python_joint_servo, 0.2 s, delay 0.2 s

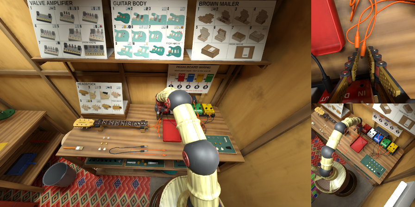R joints -6 38 28 68 0 46 23, 718 70 24, 0 -1 -100, 29 96 -1, 20. Torso joints 246. Base. Camera 61 184 900, 70 -8 -71, -11 -99 0
arm.servo_j([-0.102, 0.668, 0.494, 1.179, -0.007, 0.796, 0.406])
arm.gripper.move(0.020)
torso.move(0.246)
base.move(0.000, 0.000, 0.000)

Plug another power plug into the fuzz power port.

arm.servo_j([-0.102, 0.671, 0.496, 1.178, -0.008, 0.791, 0.406])
arm.gripper.move(0.001)
